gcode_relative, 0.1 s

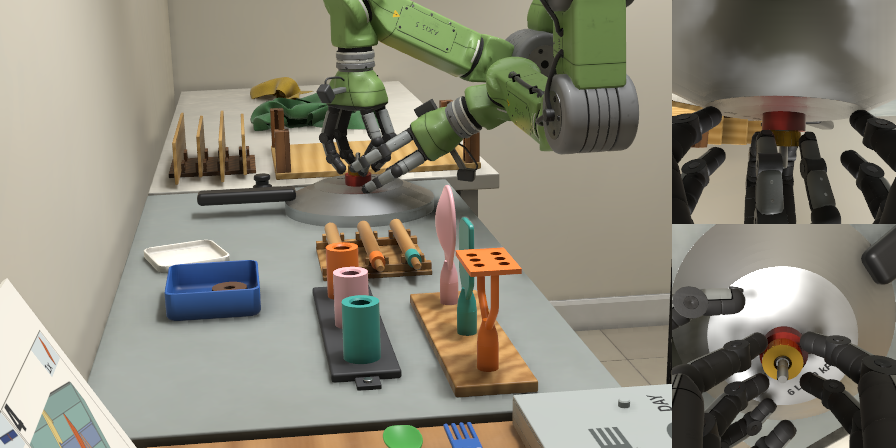R 416 -40 871, 0 0 -100, 94 -35 0, 24, tips 19 -20 146, 18 20 146, -18 21 146, -18 -21 146. L 387 -35 867, 86 -8 -51, 9 100 0, 98, tips 19 58 146, 18 -56 147, -18 -57 147, -18 57 147. Base. Camera -9 1637 1236, 26 -93 -26, -97 -26 -4

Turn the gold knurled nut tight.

T1 G91 G1 X-0.1 Y0.5 Z0.2 A0.0 B0.0 C9.5 S24.1
T2 G91 G1 X0.0 Y0.0 Z0.0 A0.0 B0.0 C0.0 S95.8
